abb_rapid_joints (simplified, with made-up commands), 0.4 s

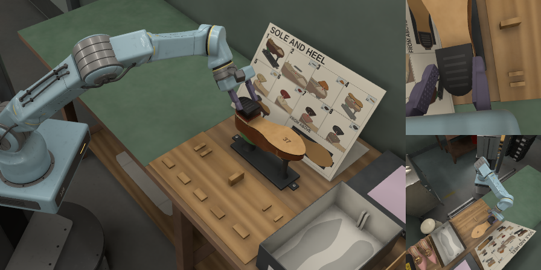R joints 4 44 49 79 129 -89 128, 691 145 182, 51 -42 -75, -65 -76 -1, 47. Torso joints 419. Base. Camera 752 -812 1073, -12 67 -73, 98 17 0
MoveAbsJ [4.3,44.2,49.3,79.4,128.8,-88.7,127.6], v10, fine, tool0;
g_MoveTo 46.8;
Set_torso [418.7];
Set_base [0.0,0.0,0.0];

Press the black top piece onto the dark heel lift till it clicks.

MoveAbsJ [3.1,45.2,48.6,79.3,128.2,-88.1,128.7], v40, fine, tool0;
g_MoveTo 41.3;
Set_base [0.1,0.0,0.0];
